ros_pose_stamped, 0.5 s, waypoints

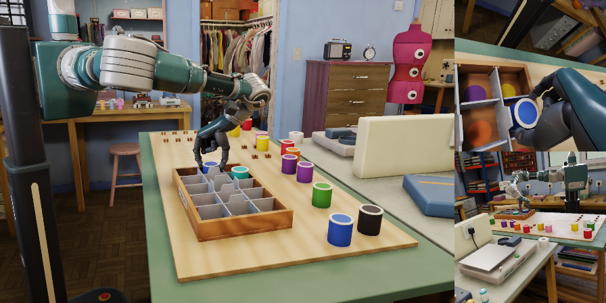R 260 -439 71, 0 0 -100, -47 88 0, 30, tips 14 16 124, 15 78 125, 6 45 62, -10 42 56, -22 42 51. Base. Camera -282 -1132 369, 63 73 -29, 76 -65 1
pose: {position: {x: 0.2602, y: -0.4386, z: 0.0710}, orientation: {x: 0.244, y: -0.970, z: -0.002, w: 0.002}}
gripper: {position: 0.0303}
thumb: {thumb_x: 0.0143, thumb_y: 0.0163, thumb_z: 0.1241}
index: {index_x: 0.0147, index_y: 0.0779, index_z: 0.1253}
middle: {middle_x: 0.0064, middle_y: 0.0452, middle_z: 0.0624}
ring: {ring_x: -0.0104, ring_y: 0.0423, ring_z: 0.0560}
little: {little_x: -0.0220, little_y: 0.0419, little_z: 0.0508}
base: {forward: 0.0000, left: 0.0000, turn_left: 0.000}

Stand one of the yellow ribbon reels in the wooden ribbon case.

pose: {position: {x: 0.2871, y: -0.4144, z: 0.1159}, orientation: {x: 0.228, y: -0.974, z: -0.002, w: 0.001}}
gripper: {position: 0.0393}
thumb: {thumb_x: 0.0152, thumb_y: 0.0094, thumb_z: 0.1241}
index: {index_x: 0.0148, index_y: 0.0844, index_z: 0.1253}
middle: {middle_x: 0.0064, middle_y: 0.0437, middle_z: 0.0731}
ring: {ring_x: -0.0103, ring_y: 0.0406, ring_z: 0.0645}
little: {little_x: -0.0218, little_y: 0.0401, little_z: 0.0578}
